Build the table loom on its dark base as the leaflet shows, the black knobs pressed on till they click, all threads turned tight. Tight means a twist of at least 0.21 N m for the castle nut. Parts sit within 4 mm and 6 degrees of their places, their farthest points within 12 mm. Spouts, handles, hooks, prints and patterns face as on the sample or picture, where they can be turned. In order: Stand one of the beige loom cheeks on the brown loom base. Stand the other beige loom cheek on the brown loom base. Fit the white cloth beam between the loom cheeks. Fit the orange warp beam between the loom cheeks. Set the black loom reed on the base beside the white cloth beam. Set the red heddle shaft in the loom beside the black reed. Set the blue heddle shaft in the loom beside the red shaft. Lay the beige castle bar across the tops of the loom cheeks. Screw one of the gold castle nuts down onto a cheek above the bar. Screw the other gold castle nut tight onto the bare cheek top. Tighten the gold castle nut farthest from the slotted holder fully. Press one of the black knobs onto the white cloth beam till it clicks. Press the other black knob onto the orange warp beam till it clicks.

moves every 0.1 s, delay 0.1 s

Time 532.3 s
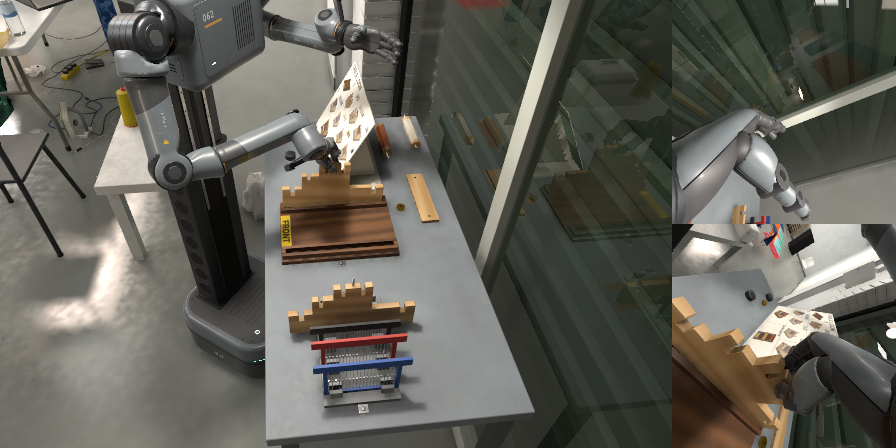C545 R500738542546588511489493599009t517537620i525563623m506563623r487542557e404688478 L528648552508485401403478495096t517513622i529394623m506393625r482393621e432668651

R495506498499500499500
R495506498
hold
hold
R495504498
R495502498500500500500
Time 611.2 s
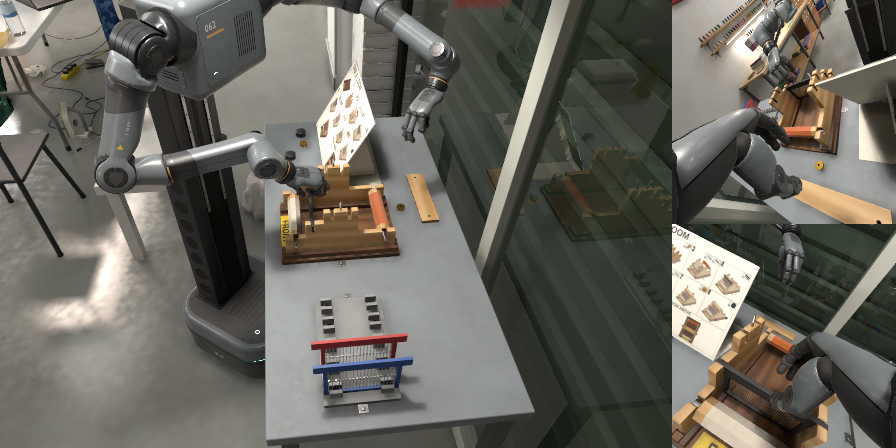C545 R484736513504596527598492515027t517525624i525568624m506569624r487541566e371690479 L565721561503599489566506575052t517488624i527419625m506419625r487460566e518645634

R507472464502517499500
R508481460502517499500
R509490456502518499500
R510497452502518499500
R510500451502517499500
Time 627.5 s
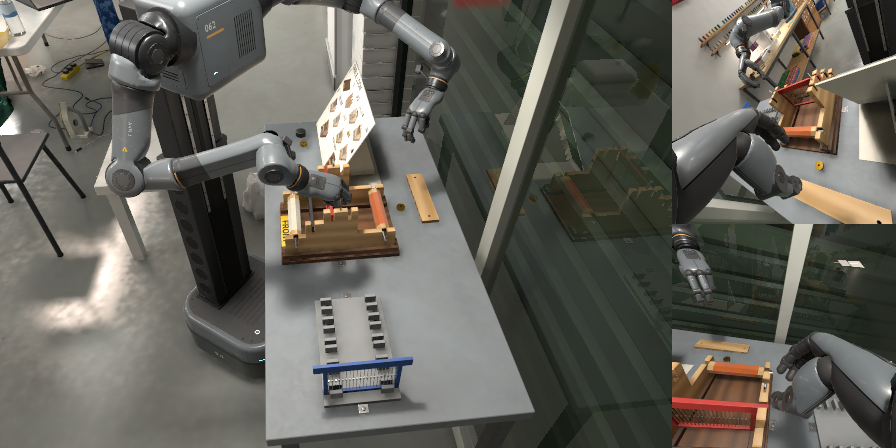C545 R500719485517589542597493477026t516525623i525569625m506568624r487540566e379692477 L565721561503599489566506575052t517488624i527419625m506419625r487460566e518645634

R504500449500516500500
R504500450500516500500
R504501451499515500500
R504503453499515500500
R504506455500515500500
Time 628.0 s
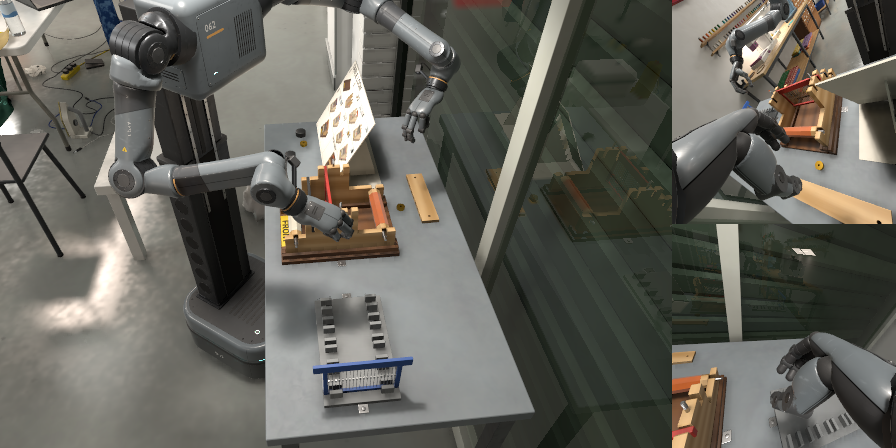C545 R503720456527590535586494449026t516525623i525569625m506568624r487540566e382692476 L565721561503599489566506575052t517488624i527419625m506419625r487460566e517645634

R504509457500514500500
R504510459499514501500
R504510460499514500500
R504511460499513500500
R503512460500513500500
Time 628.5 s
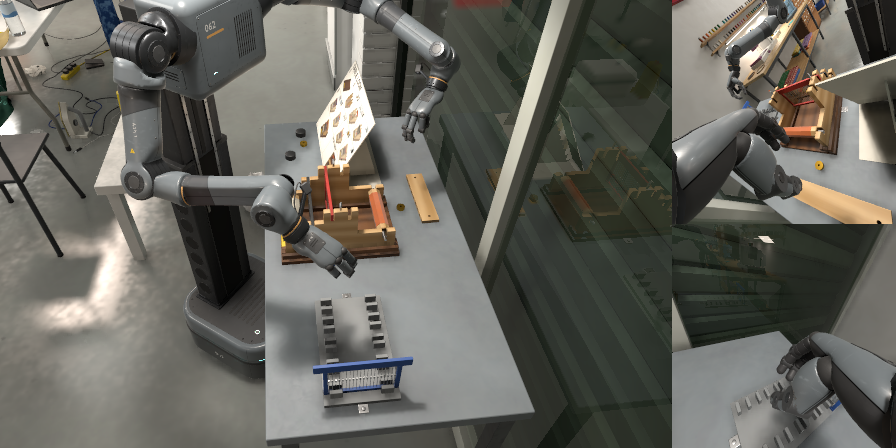C545 R505724432535590526569494428026t516525623i525569625m506568624r487540566e390693475 L565721561503599489566506575052t517488624i527419625m506419625r487460566e517645634

R504512460500513500500
R504512460499514501500
R504511460499514500500
R504511460500513500500
R504511460500513500500
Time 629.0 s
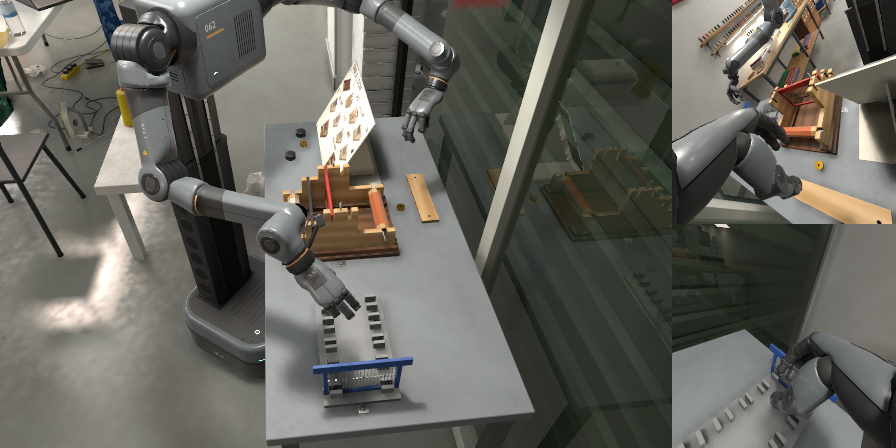C545 R507731409540590517548495413026t516525623i525569625m506568624r487540566e401692473 L565721561503599489566506575052t517488624i527419625m506419625r487460566e517645634

R504511461499514501500
R504511463499513501500
R504509467499511500500
R503506476499508500500
R501504487499505500500
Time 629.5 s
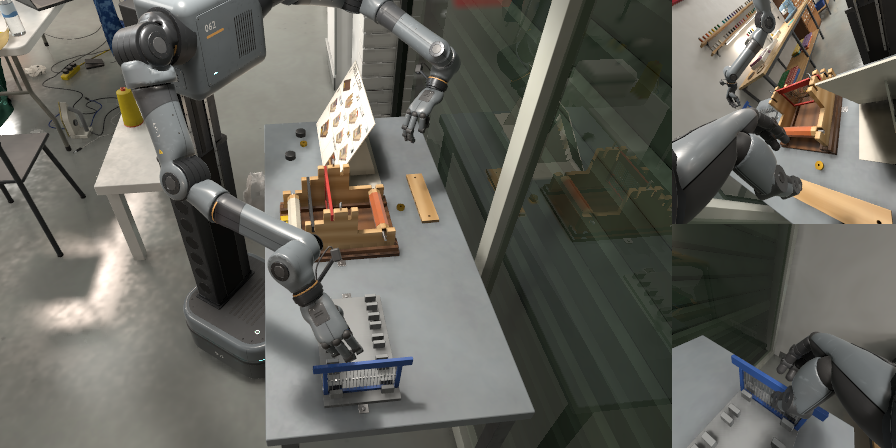C545 R510737388542590507527495404026t516525623i525569625m506568624r487540566e416688468 L565721561503599489566506575052t517488624i527419625m506419625r487460566e517645634

R500501494
R500500497500501500500
hold
hold
hold
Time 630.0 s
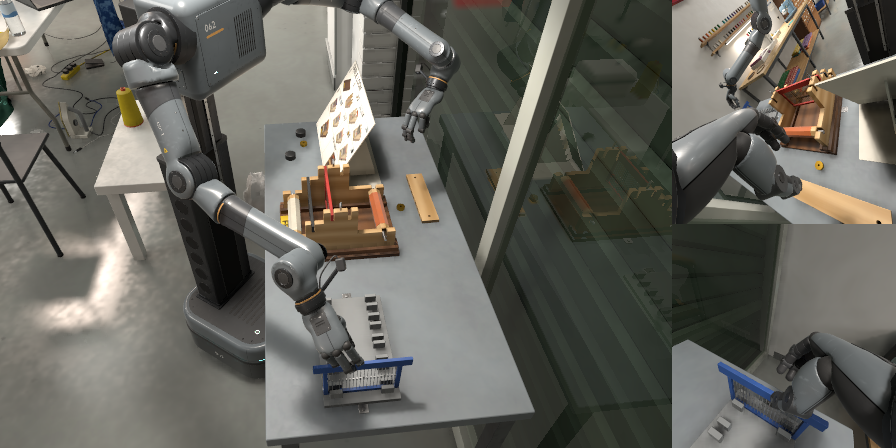C545 R510738383542590505522495403026t516525623i525569625m506568624r487540566e419686467 L565721561503599489566506575052t517488624i527419625m506419625r487460566e517645634

R501504500t501500500
R503507501t502512498i500494499m500495499r500500499
R506512501t500501500i500498500m500499500r500500501
R507518501t501511498i500495499m500495499r500500499
R508520501t502524491i499488496m500488495r500500497
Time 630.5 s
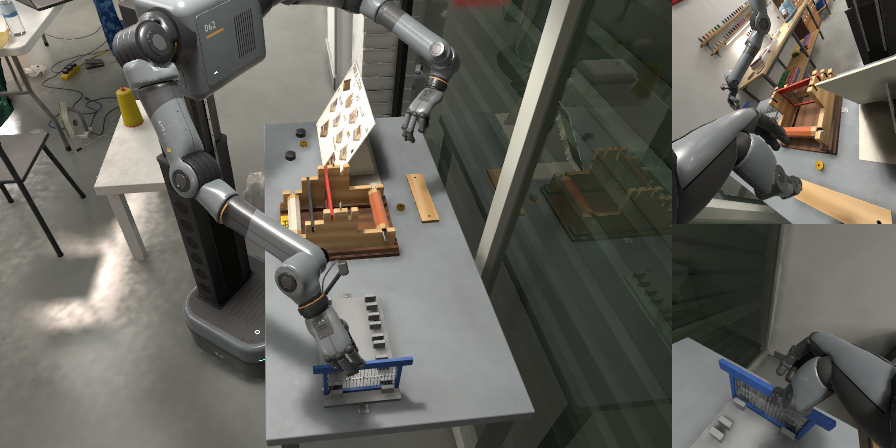C545 R512742384542591505522495403018t517531623i525565624m506565624r487540566e421685467 L565721561503599489566506575052t517488624i527419625m506419625r487460566e518645634

R508519501t500496501i500501501m500501501r500500501
R507515501r500500502
R504515502t498487505i500504502m500505502r500500502
R503507500t500502500i500498499m500498499
Rt500508499i500496499m500495499r500500498
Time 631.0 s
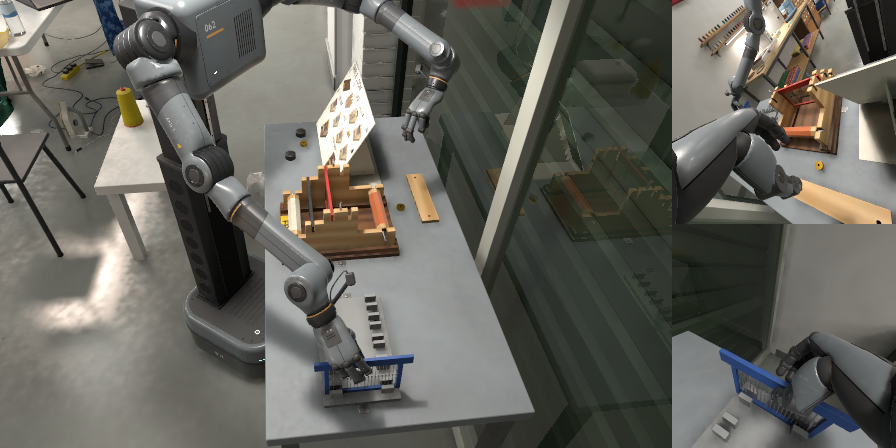C545 R515751384542591505522495403018t517530623i525564625m506565624r487540567e430681466 L565721561503599489566506575052t517488624i527419625m506419625r487460566e517645634

Rt500503500i500496500m500496500r500501500
Rt499501501i500498501m500497501r500500501
Rt499501501i500497501m500497501r500500501
Ri500496500m500496500
Rt500504500i499494500m500495500
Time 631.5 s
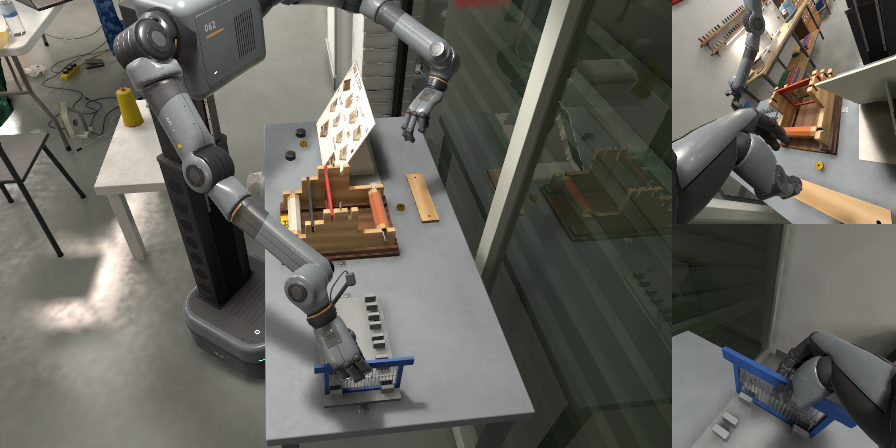C545 R515751384542591504522494403007t517536624i525560625m506559624r487540567e430680466 L565721561503599489566506575052t517488624i527419625m506419625r487460566e517645634

Rt500499500i500499499m500495500
Rm500498500
Rt503523491i499488495m500492495r500500498
Rt506543477i498478490m500483489r500500497
Rt509551465i498472486m500477484r500500497
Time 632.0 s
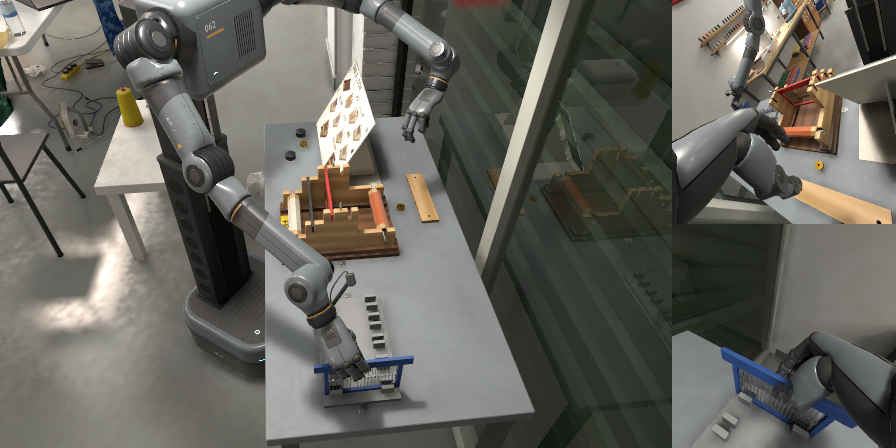C545 R515751384542591504522495403004t517536624i524557624m506555624r487540566e430680466 L565721561503599489566506575052t517488624i527419625m506419625r487460566e518645634

Rr500500497
Rt510548466i498471485r500500497
Rr500500497
Rr500500497
R500499500
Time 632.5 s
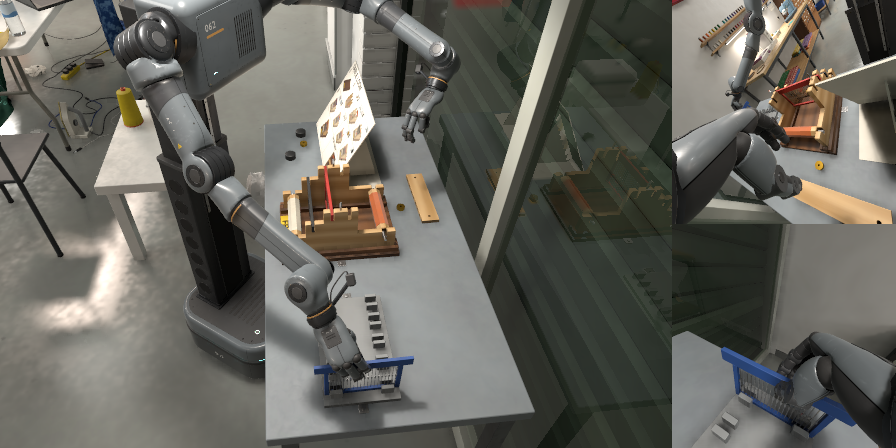C545 R515751384542590504522494403001t516539623i524557625m506555624r487540561e430681466 L565721561503599489566506575052t517488624i527419625m506419625r487460566e518645634

R500495500r500501497
R500489500
R499479501
R499472504499498500500r500501499
R499468516499494500500
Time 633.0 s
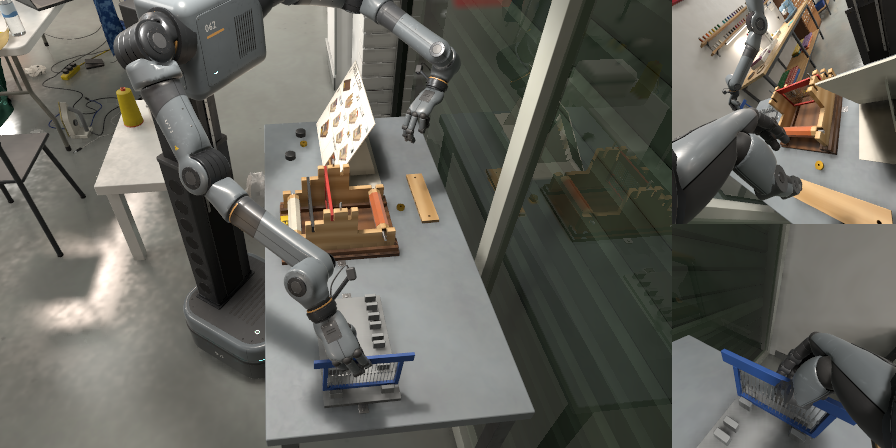C545 R515744384542591504522494403001t516539623i524557625m506555624r487541558e427682467 L565721561503599489566506575052t517488624i527419625m506419625r487460566e518645634

R498469530500489500500
R497469538501485500500
R498468541501484500500e470510503
R498469542500484500500e472507501
R498469543500484500500
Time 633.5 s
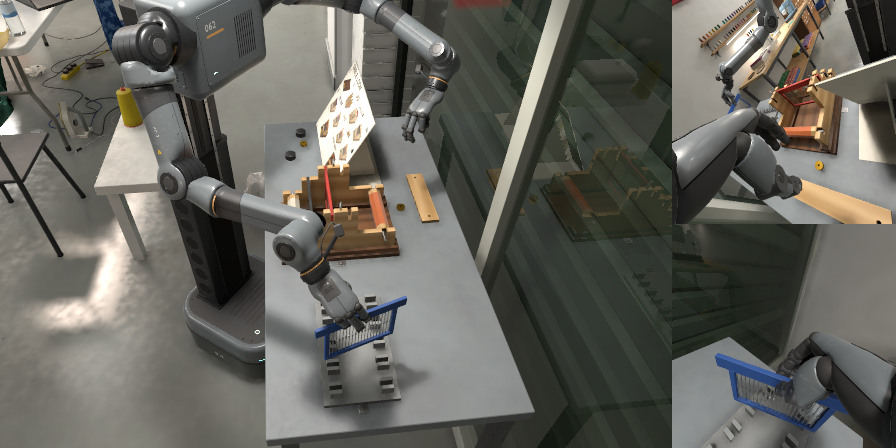C545 R514729400541590512541494409001t515539623i524556625m506556624r487542557e412690471 L565721561503599489566506575052t517488624i527419625m506419625r487460566e518645634

R498469543501483500500
R499469542501483501500
R499469542500484501500
R499469542500484500500
R499469542501484500500
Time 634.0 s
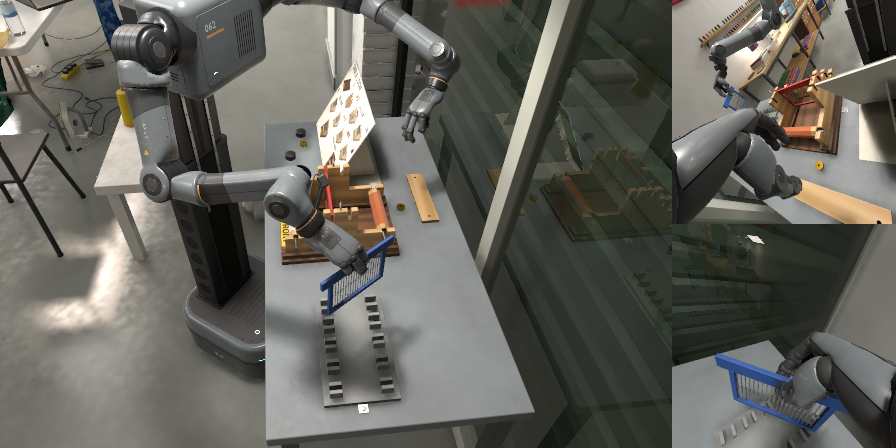C545 R513710427534591524568494427001t515539623i524556625m506556624r487542557e402691471 L565721561503599489566506575052t517488624i527419625m506419625r487460566e518645634

R498469542501484500500
R498471543501483500500
R499475544501483500500t512547467i498471484m500475484r500501499
R499481546501484500500
R499487548501484500500
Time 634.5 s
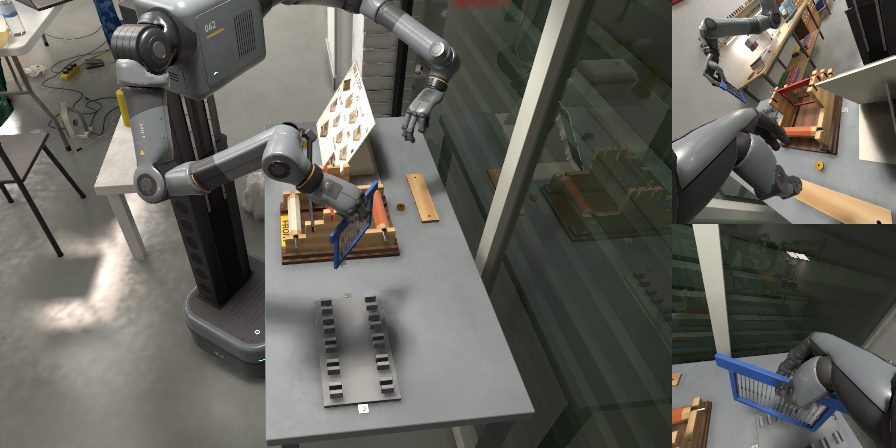C545 R512695451525591534587494451001t515539623i524556624m506556624r486543557e399690469 L565721561503599489566506575052t517488624i527419625m506419625r487460566e518645634

R499493550500484500500
R499497552500484500500
R498499552501484500500
R498500552501484500500
R498500552500484501500
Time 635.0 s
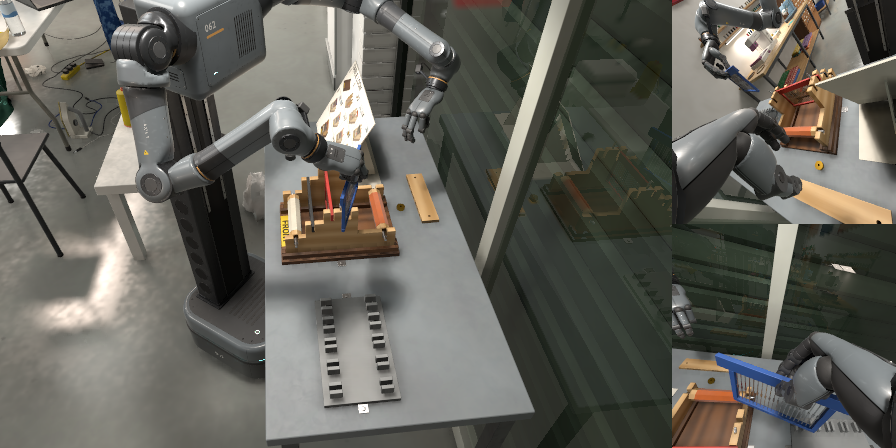C545 R510692479514591540598494480001t515539623i524556625m506556624r486543556e399691470 L565721561503599489566506575052t517488624i527419625m506419625r487460566e518645634

R498500552500485500500
R499503551501485500500
R499506551501484500500
R498513548500484500500
R498519542500486500500
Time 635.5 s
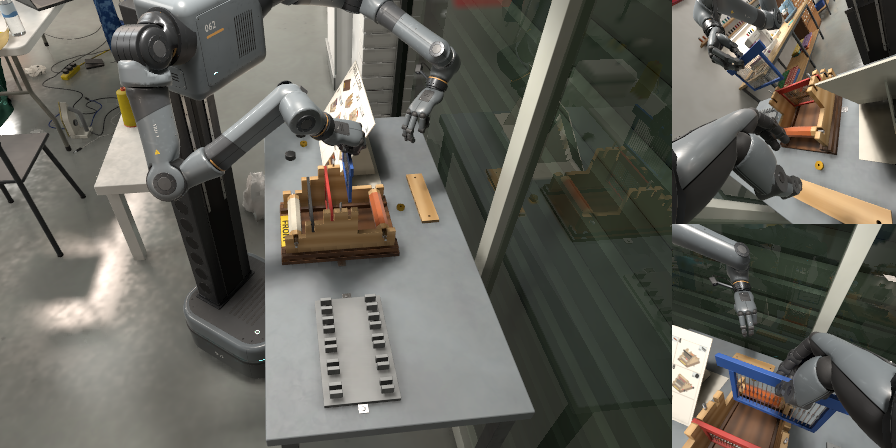C545 R509694508501591542599494510001t515539623i524556625m506556624r486543556e404692473 L565721561503599489566506575052t517488624i527419625m506419625r487460566e518645634

R499520527501491500500
R500517513501496500500
R500514504
R499510500
R499506499
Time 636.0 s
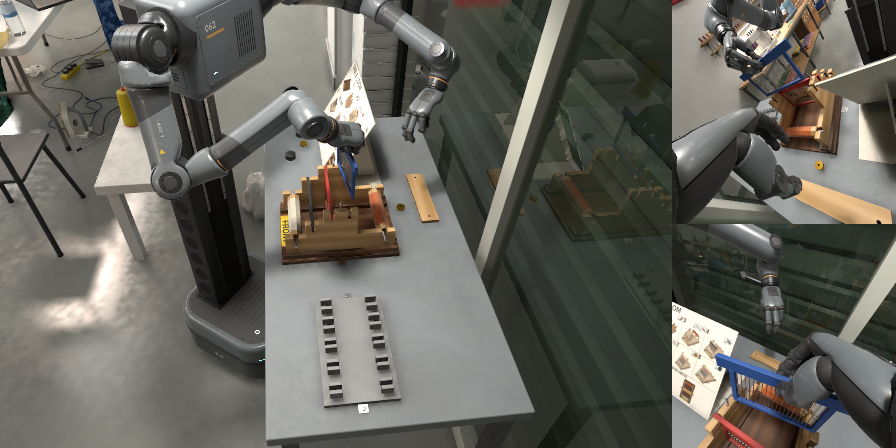C545 R509704519496590543597494522001t515539623i524556625m506556624r486543556e405693475 L565721561503599489566506575052t517488624i527419625m506419625r487460566e517645634

Rt513547467m500475483
hold
hold
hold
R500502498501503499500
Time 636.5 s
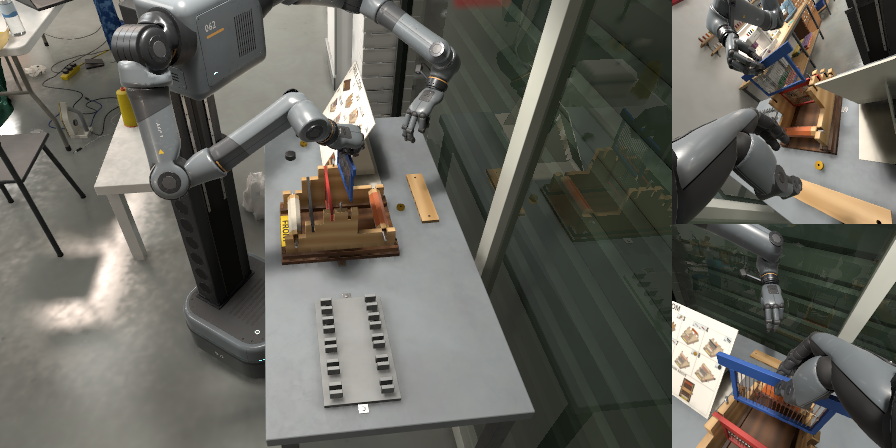C545 R509705519496590543598494521001t516539623i524556625m506556624r486543556e404693476 L565721561503599489566506575052t517488624i527419625m506419625r487460566e518645634

R499505496502506499500
R499509496502507500500
R499513497502507500500
R499518499
R500521500
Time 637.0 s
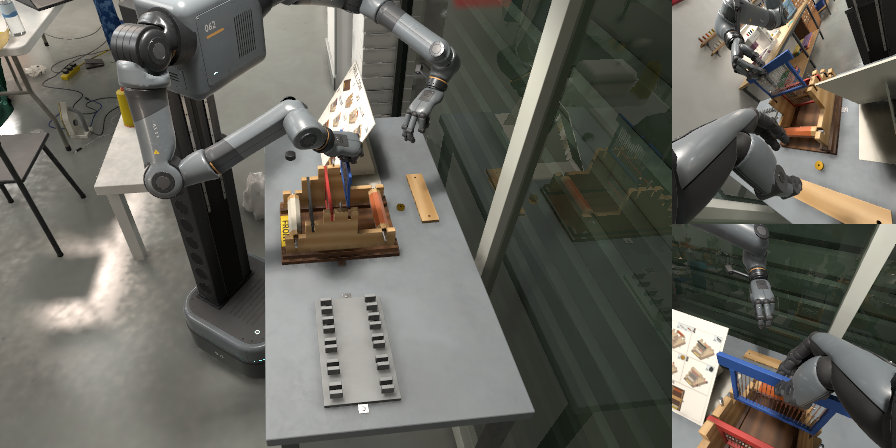C545 R509709517501589545599493512001t516539623i524556625m506556624r486543556e399695479 L565721561503599489566506575052t517488624i527419625m506419625r487460566e518645634

R500523500
R500523500
R500523500e494502507
R498525499
R497533498502501502500t509548466i498472485m500477485
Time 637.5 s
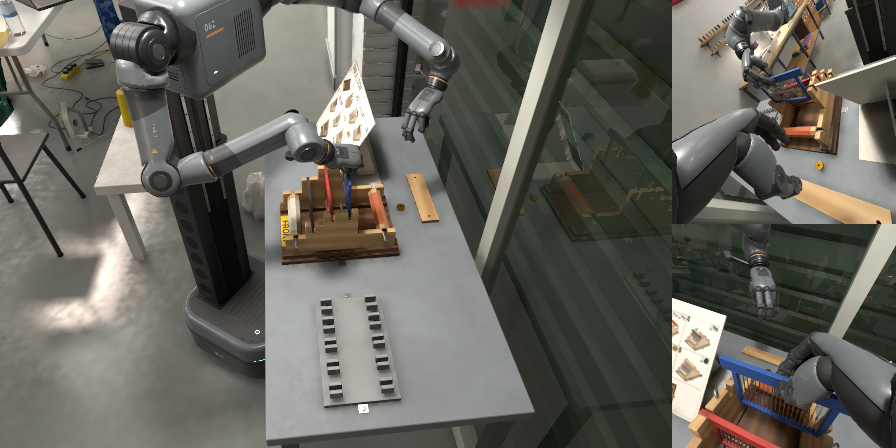C545 R510719518503590544599491512001t516538623i524556625m506555623r486543555e397696481 L565721561503599489566506575052t517488624i527419625m506419625r487460566e517645634

R497540496
R497540494
R503502494501500501500 B500500500
hold
R504500492 L503500492
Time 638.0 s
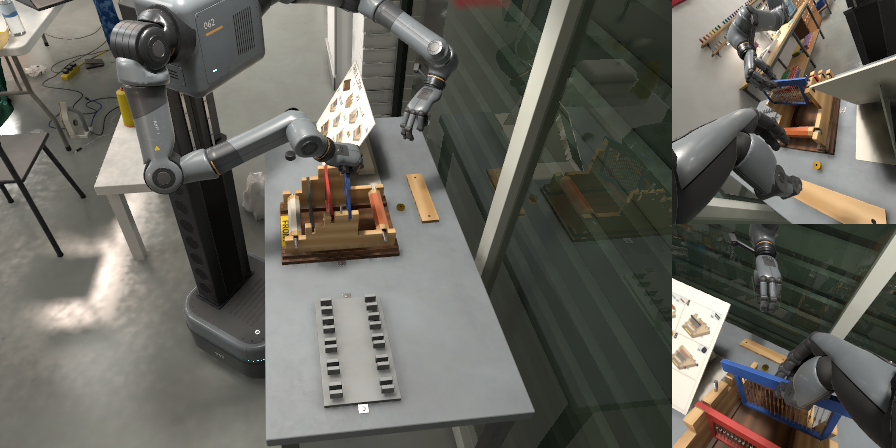C545 R510721519504594535598490514001t515536623i524554624m506553623r486543555e398696482 L565721563503599489565507576052t517488624i527419625m506419625r487460566e517645634

hold
R498503500 L498499503
hold
R501502499
L502501498
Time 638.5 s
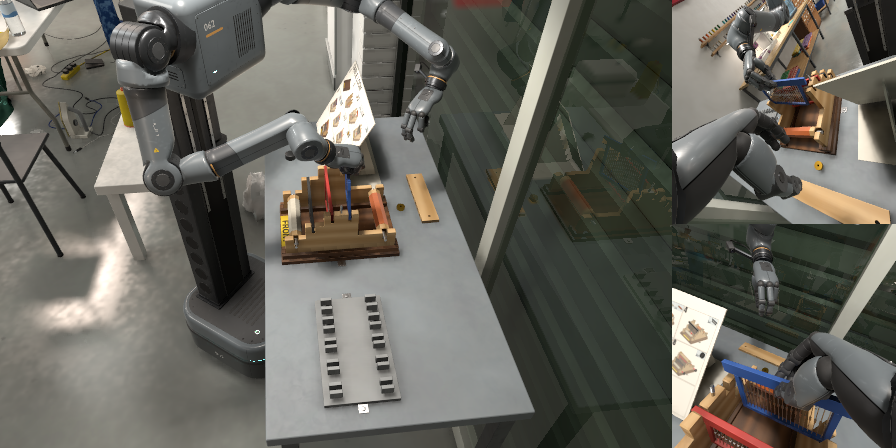C545 R511721519505592539599490513001t515536623i524555624m506552623r486543555e398696482 L565721562503599489565506575052t517488624i527419625m506419625r487460566e517645634

R500500499
R499497500
R499490500 L499500500
R500483500
R500480499503499499500
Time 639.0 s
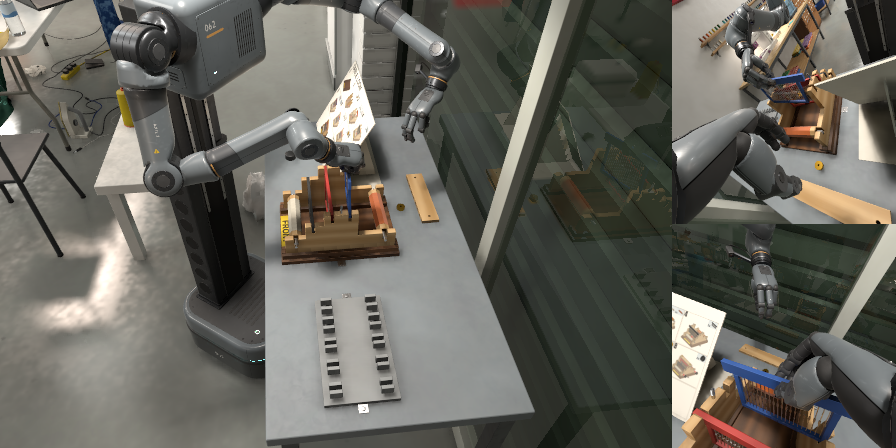C545 R511718518504591540599490512001t515536623i524555624m506553623r486543556e398696482 L565721561503599489565506575052t517488624i527419625m506419625r487460566e517645634

R499481498506498500500
R499482497510496501500
R499483497513494501500
R498486498513495501500
R498490498511496502500
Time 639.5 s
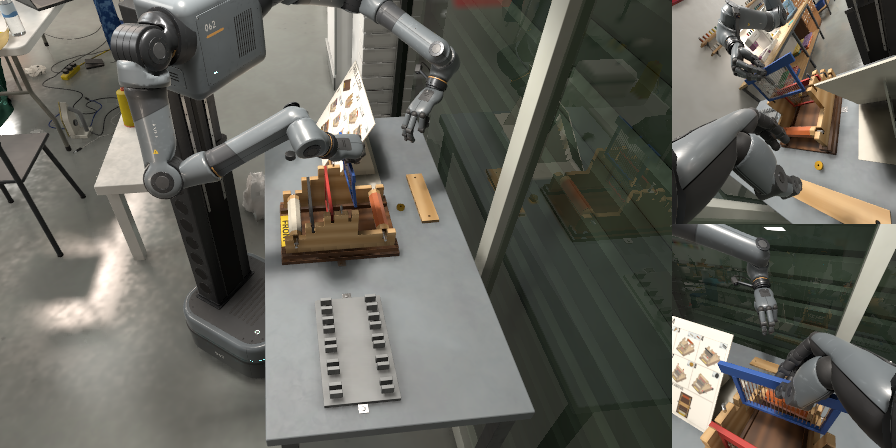C545 R510708518500583555598488517001t514536623i524554624m506554623r486543556e400695478 L565721561503599489565506575052t517488624i527419625m506419625r487460566e517645634

R499493498507497501500 L500500500
R500496499503499500500
hold
R499500500501500500500
hold
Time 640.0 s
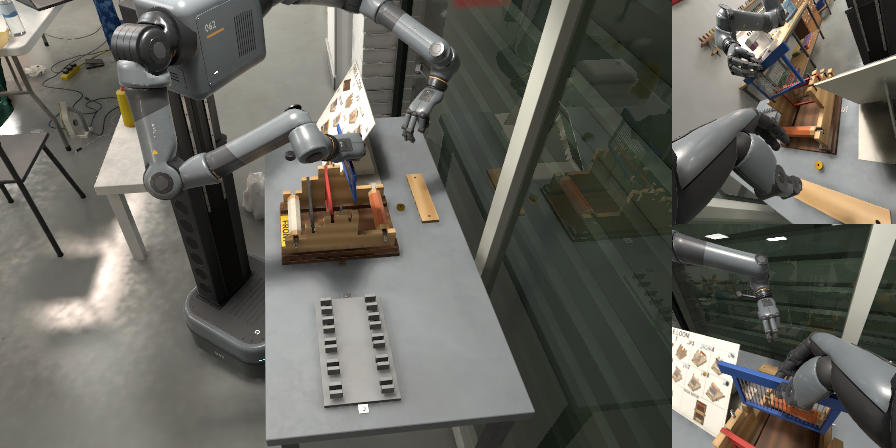C545 R510705518498578563597488519001t514536623i524554624m506554623r486543556e401694477 L565721561503599489565506575052t517488624i527419625m506419625r487460566e517645634

hold
R500500500
R500501500499501502500
R500501501498503503500
R499502501496504504500
R499503502496504505500t513550466i498475486m500478485
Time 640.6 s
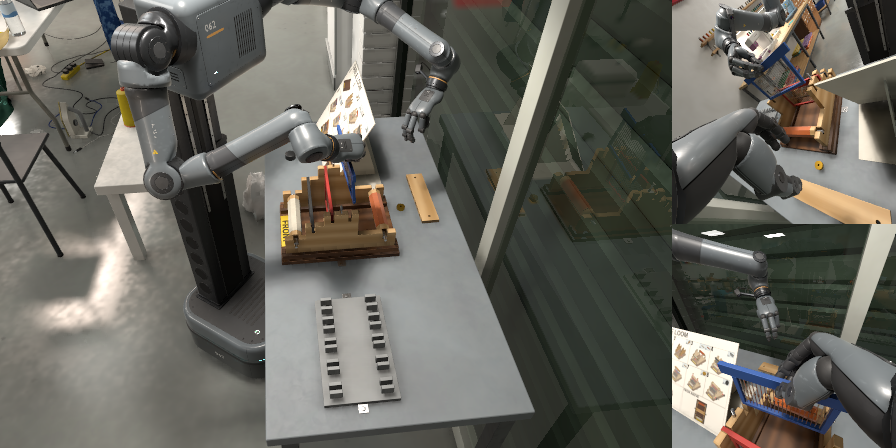C545 R510706517497578562598490517001t514536623i524554624m506554623r486543556e401694477 L565721561503599489565506575052t517488624i527419625m506419625r487460566e517645634

R500502501497504504500
R500501500497503503500
R499501500498502502500
hold
hold
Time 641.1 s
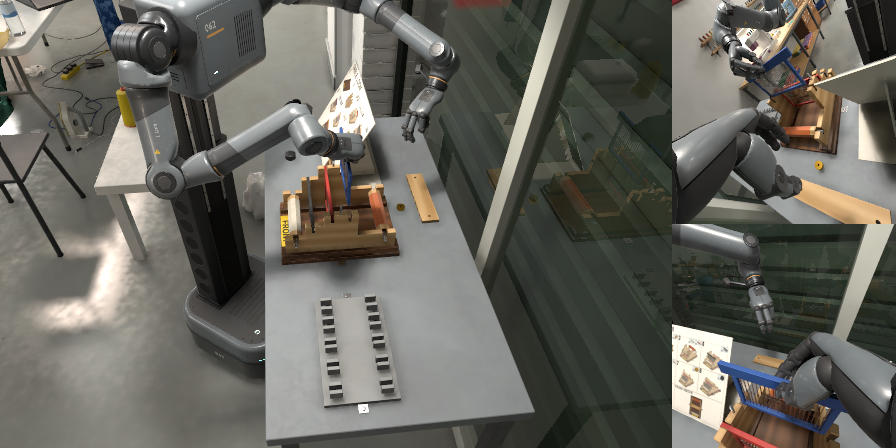C545 R509707518495582557599498511001t514536623i524554624m506554623r486543556e401694477 L565721561503599489565506575052t517488624i527419625m506419625r487460566e517645634

hold
R500502500
R500504500
R500508499
R500511499
R500515499499501500500
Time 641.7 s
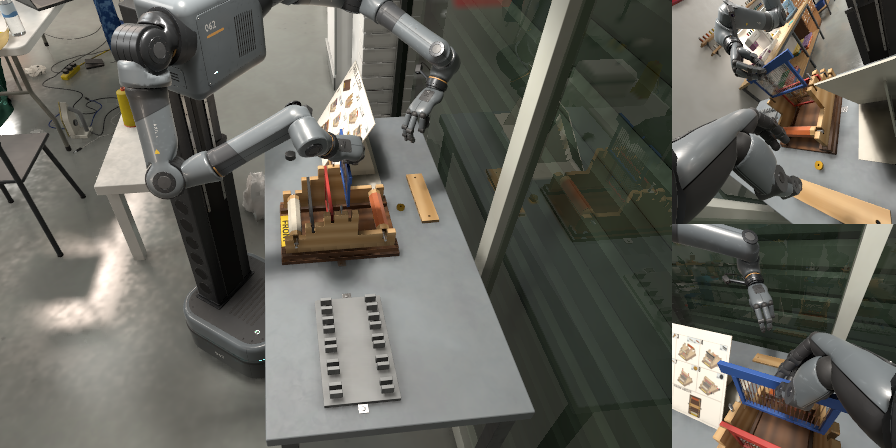C545 R509709518495582557599498511001t514536623i524554624m506554623r486543556e401694478 L565721561503599489565506575052t517488624i527419625m506419625r487460566e517645634

R500517500
R499518501500500499500
R499520500
R500521499
R500522499
